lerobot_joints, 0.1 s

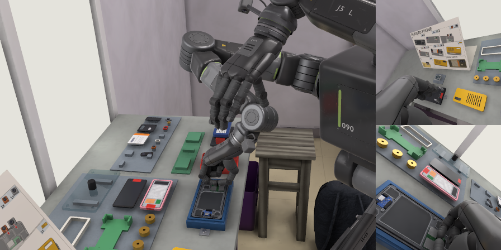R joints 116 40 -117 135 64 -96 141, 401 -196 30, 4 3 -100, 71 -71 1, 0, tips 18 39 104, 19 56 106, 7 43 67, -10 40 60, -21 40 55. L joints 134 15 -84 87 89 -96 72, 478 -5 342, 0 0 -100, -100 0 0, 96, tips 15 12 123, 21 -106 124, 4 -106 125, -13 -107 122, -28 -104 102. Torso joints 216. Base. Camera 915 527 660, -46 -77 -45, -84 54 -7
{"right_j1.pos": 116.0, "right_j2.pos": 40.3, "right_j3.pos": -116.9, "right_j4.pos": 135.0, "right_j5.pos": 63.8, "right_j6.pos": -96.4, "right_j7.pos": 140.6, "right_grip.pos": 0, "right_thumb_x.pos": 17.8, "right_thumb_y.pos": 39.3, "right_thumb_z.pos": 104.0, "right_index_x.pos": 18.9, "right_index_y.pos": 55.9, "right_index_z.pos": 105.8, "right_middle_x.pos": 6.5, "right_middle_y.pos": 43.1, "right_middle_z.pos": 67.5, "right_ring_x.pos": -9.5, "right_ring_y.pos": 39.8, "right_ring_z.pos": 60.1, "right_little_x.pos": -21.1, "right_little_y.pos": 39.7, "right_little_z.pos": 54.6, "left_j1.pos": 133.6, "left_j2.pos": 15.2, "left_j3.pos": -84.0, "left_j4.pos": 86.8, "left_j5.pos": 89.5, "left_j6.pos": -96.0, "left_j7.pos": 71.6, "left_grip.pos": 100, "left_thumb_x.pos": 15.1, "left_thumb_y.pos": 12.0, "left_thumb_z.pos": 123.1, "left_index_x.pos": 21.1, "left_index_y.pos": -105.7, "left_index_z.pos": 124.2, "left_middle_x.pos": 4.0, "left_middle_y.pos": -106.2, "left_middle_z.pos": 125.3, "left_ring_x.pos": -12.5, "left_ring_y.pos": -106.9, "left_ring_z.pos": 121.5, "left_little_x.pos": -28.1, "left_little_y.pos": -104.4, "left_little_z.pos": 102.2, "t1.pos": 216.0, "forward.pos": 0.0, "left.pos": 0.0, "turn_left.pos": 0.0}

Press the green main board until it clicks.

{"right_j1.pos": 116.3, "right_j2.pos": 40.4, "right_j3.pos": -116.6, "right_j4.pos": 135.2, "right_j5.pos": 64.3, "right_j6.pos": -96.6, "right_j7.pos": 140.4, "right_grip.pos": 5, "right_thumb_x.pos": 17.8, "right_thumb_y.pos": 31.4, "right_thumb_z.pos": 106.0, "right_index_x.pos": 17.4, "right_index_y.pos": 61.1, "right_index_z.pos": 108.1, "right_middle_x.pos": 6.5, "right_middle_y.pos": 43.3, "right_middle_z.pos": 71.1, "right_ring_x.pos": -9.6, "right_ring_y.pos": 39.9, "right_ring_z.pos": 64.7, "right_little_x.pos": -21.0, "right_little_y.pos": 38.8, "right_little_z.pos": 58.9, "left_j1.pos": 133.5, "left_j2.pos": 15.2, "left_j3.pos": -84.0, "left_j4.pos": 86.8, "left_j5.pos": 89.5, "left_j6.pos": -95.9, "left_j7.pos": 71.6, "left_grip.pos": 100, "left_thumb_x.pos": 15.1, "left_thumb_y.pos": 12.0, "left_thumb_z.pos": 123.1, "left_index_x.pos": 21.1, "left_index_y.pos": -105.7, "left_index_z.pos": 124.2, "left_middle_x.pos": 4.0, "left_middle_y.pos": -106.2, "left_middle_z.pos": 125.3, "left_ring_x.pos": -12.5, "left_ring_y.pos": -106.9, "left_ring_z.pos": 121.5, "left_little_x.pos": -28.1, "left_little_y.pos": -104.4, "left_little_z.pos": 102.2, "t1.pos": 216.1, "forward.pos": 0.1, "left.pos": 0.0, "turn_left.pos": 0.0}
